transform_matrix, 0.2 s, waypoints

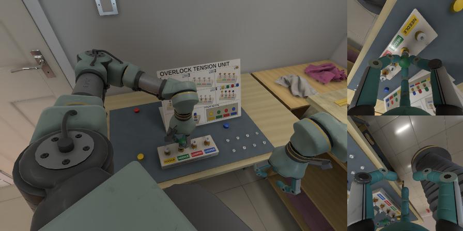R 464 1 137, 0 0 -100, -99 -12 0, 36, tips 0 -26 132, 23 13 133, -23 13 133. L 362 316 113, 0 0 -100, -68 73 0, 22, tips 0 18 146, 17 -10 146, -16 -10 146. Base. Head 47 46. Camera 81 61 663, 47 50 -73, 73 -68 0
right matrix: 0.119 -0.993 0.004 0.464 -0.993 -0.119 -0.001 0.001 0.001 -0.004 -1.000 0.137; gripper: 0.036; thumb: 0.000 -0.026 0.132; index: 0.023 0.013 0.133; middle: -0.023 0.013 0.133
left matrix: -0.731 -0.682 -0.002 0.362 -0.682 0.731 -0.003 0.316 0.004 -0.001 -1.000 0.113; gripper: 0.022; thumb: 0.000 0.018 0.146; index: 0.017 -0.010 0.146; middle: -0.016 -0.010 0.146
base: 0.000 0.000 0.000
head: 0.819 0.811

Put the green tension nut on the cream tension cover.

right index: 0.023 0.012 0.132
left matrix: -0.732 -0.682 -0.002 0.361 -0.682 0.732 -0.004 0.316 0.004 -0.001 -1.000 0.112; gripper: 0.007; thumb: 0.000 0.007 0.142; index: 0.004 -0.002 0.139; middle: -0.002 -0.003 0.138
